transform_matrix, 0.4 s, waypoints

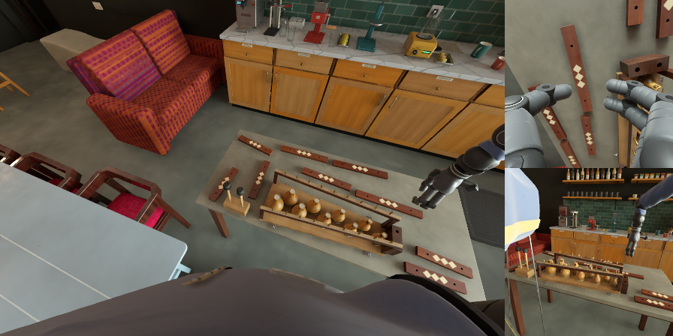R 535 -699 198, 1 1 -100, -82 57 0, 50, tips 0 -38 164, 15 35 161, -15 35 161. Base. Camera 127 -7 933, 57 4 -82, 5 -100 -1
matrix: -0.572 -0.820 0.006 0.535 -0.820 0.572 0.009 -0.699 -0.010 0.000 -1.000 0.198; gripper: 0.050; thumb: 0.000 -0.038 0.164; index: 0.015 0.035 0.161; middle: -0.015 0.035 0.161
base: 0.000 0.000 0.000

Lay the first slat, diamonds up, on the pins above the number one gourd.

matrix: -0.372 -0.928 0.011 0.570 -0.928 0.372 0.003 -0.688 -0.007 -0.009 -1.000 0.185; thumb: 0.000 -0.037 0.160; index: 0.015 0.036 0.161; middle: -0.015 0.036 0.161
